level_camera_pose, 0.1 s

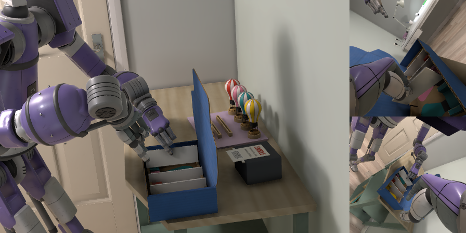R -120 544 1102, 42 91 6, -14 0 99, 18, tips 15 24 125, 15 70 126, 6 43 74, -10 40 66. L -78 717 1447, 44 89 -9, -20 19 96, 0, tips 15 -41 123, 17 -52 125, 7 -45 62, -10 -43 55. Base. Camera 815, -3 39 92, 100 9 0
R470636525542591506486500599018t500500500i500500500m500500500r500500500 L480679612544589491480519596000t500500500i500500500m500500500r500500500 B500500500

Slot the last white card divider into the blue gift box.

R470636525542591506486500599017m500499500 L481681612544590493478518596000t505476488i504526486
